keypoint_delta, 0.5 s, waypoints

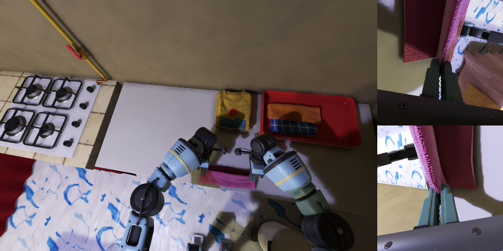R 198 846 58, -8 85 -52, 13 53 84, 5. L -21 845 89, -8 85 -53, -13 -53 -84, 5. Base. Camera 898, -10 93 35, 99 11 0

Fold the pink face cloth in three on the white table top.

R503523520500496496499493488 L503520518499499499498495491 B500500500
